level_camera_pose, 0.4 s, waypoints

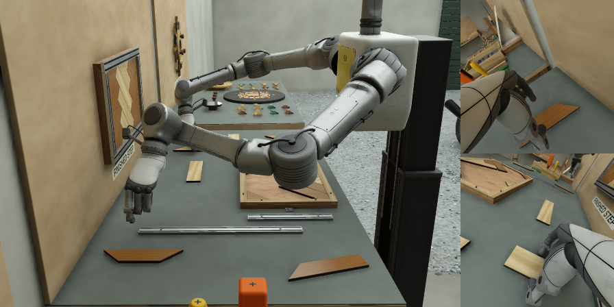R -154 570 1745, 21 98 -1, -6 0 -100, 33, tips 14 17 124, 16 85 126, 7 47 80, -11 43 71. L -233 473 946, -14 99 5, 13 -3 99, 32, tips 14 -17 124, 16 -85 125, 7 -47 80, -11 -43 71. Base. Camera 579, -1 32 95, 100 2 0
R462643686521598499494500400033t500500500i500500500m500500500r500500500 L442618487486599505513497599032t500500500i500500500m500500500r500500500 B500500500

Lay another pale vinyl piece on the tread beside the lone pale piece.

R462643686520598499495500400032i500499499m500500499r500500499 L442617480479598501502500600034t499501500
